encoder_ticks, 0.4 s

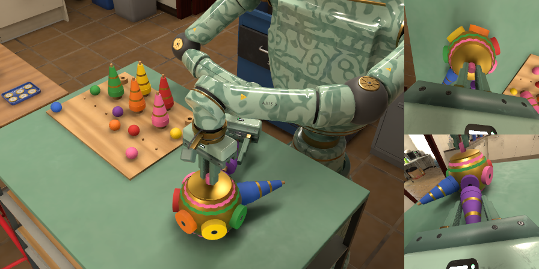R joints 43 38 -91 124 -17 -76 -73, 424 -43 924, 88 39 -27, 41 -91 1, 46. L joints 91 3 -83 55 119 -113 90, 573 23 1015, 0 0 -100, 3 -100 0, 16. Torso joints 355. Base. Camera 1050 468 1700, -54 -53 -65, -69 72 -2
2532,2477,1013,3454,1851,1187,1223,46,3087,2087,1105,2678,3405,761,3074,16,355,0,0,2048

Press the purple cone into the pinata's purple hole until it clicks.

2565,2447,1024,3410,1883,1210,1214,43,3074,2083,1102,2669,3390,773,3064,0,355,0,0,2048
